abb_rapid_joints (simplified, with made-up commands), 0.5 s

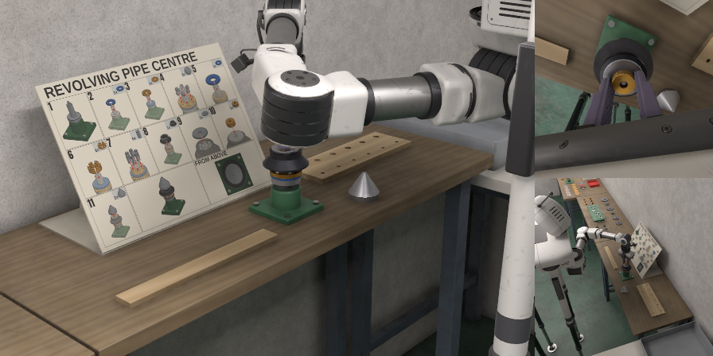R joints -75 91 79 125 83 98 93, 623 85 1001, 1 0 -100, 59 -81 1, 27. Torso joints 676. Base. Camera -402 1193 1524, 65 -67 -37, -72 -69 -2
MoveAbsJ [-74.6,90.9,79.2,124.6,83.3,98.0,93.3], v10, fine, tool0;
g_MoveTo 26.7;
Set_torso [675.6];
Set_base [0.0,0.0,0.0];

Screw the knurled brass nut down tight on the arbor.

MoveAbsJ [-74.6,90.8,79.3,124.6,83.3,98.0,153.0], v10, fine, tool0;
g_MoveTo 23.3;
Set_base [-0.1,0.1,0.0];
